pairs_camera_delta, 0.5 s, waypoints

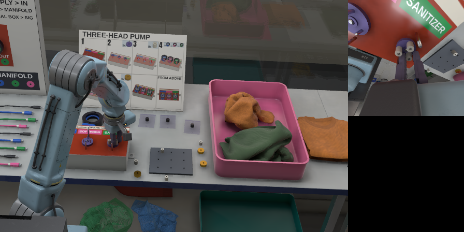R -201 84 1648, -6 79 61, 71 -40 58, 14. Camera 1177, 5 -79 -61

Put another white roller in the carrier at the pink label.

position x=+0 y=-4 z=-5 rotation rx=+0.1 ry=+0.0 rz=+0.0 grip=+2
